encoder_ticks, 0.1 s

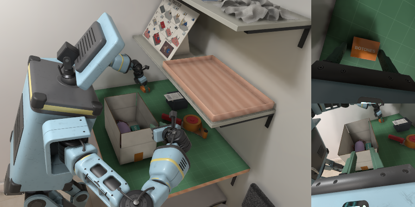R joints 106 73 -80 119 -33 52 -64, 410 -173 1124, -1 93 -38, 100 1 0, 36. L joints 103 48 -109 44 -76 48 3, 646 553 842, 36 5 -93, 15 -99 1, 82. Torso joints 449. Base. Camera 11 -954 1861, 36 73 -58, 92 -39 7
3250,2881,1138,3397,1677,2636,1317,36,3222,2600,809,2549,1183,2590,2080,82,449,0,0,2048

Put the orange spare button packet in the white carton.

3250,2881,1138,3397,1677,2635,1317,36,3223,2601,809,2550,1183,2590,2081,79,449,0,0,2048
